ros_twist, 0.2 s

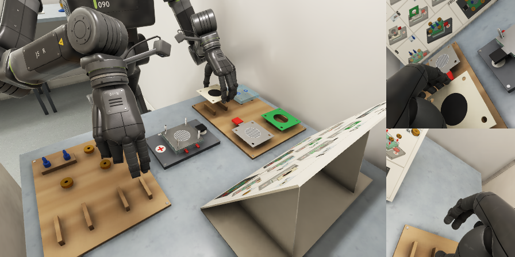R 600 -174 137, 0 0 -100, 98 -22 0, 41, tips 16 19 124, 24 75 126, 6 75 125, -10 41 66, -21 39 60. L 410 178 75, 4 -2 -100, -100 1 -4, 87, tips 15 4 124, 21 -98 125, 4 -98 125, -12 -98 121, -28 -94 108. Base. Camera 889 -249 446, -63 45 -64, 56 83 3

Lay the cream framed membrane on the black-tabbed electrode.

right_twist: {linear: {x: 0.002, y: -0.001, z: -0.001}, angular: {x: 0.00, y: 0.00, z: 0.00}}
right_gripper: {position: 0.041}
right_thumb: {thumb_x: 0.000, thumb_y: 0.000, thumb_z: 0.000}
right_index: {index_x: 0.000, index_y: 0.000, index_z: 0.000}
right_middle: {middle_x: 0.000, middle_y: 0.000, middle_z: 0.000}
right_ring: {ring_x: 0.000, ring_y: 0.000, ring_z: 0.000}
right_little: {little_x: 0.000, little_y: 0.000, little_z: 0.000}
left_twist: {linear: {x: 0.081, y: -0.194, z: 0.011}, angular: {x: 0.00, y: 0.00, z: 0.00}}
left_gripper: {position: 0.072}
left_thumb: {thumb_x: 0.000, thumb_y: 0.000, thumb_z: 0.000}
left_index: {index_x: 0.000, index_y: 0.000, index_z: 0.000}
left_middle: {middle_x: 0.000, middle_y: 0.000, middle_z: 0.000}
left_ring: {ring_x: 0.000, ring_y: 0.000, ring_z: 0.000}
left_little: {little_x: 0.000, little_y: 0.000, little_z: 0.000}
cmd_vel: {linear: {x: 0.000, y: 0.000}, angular: {z: 0.00}}
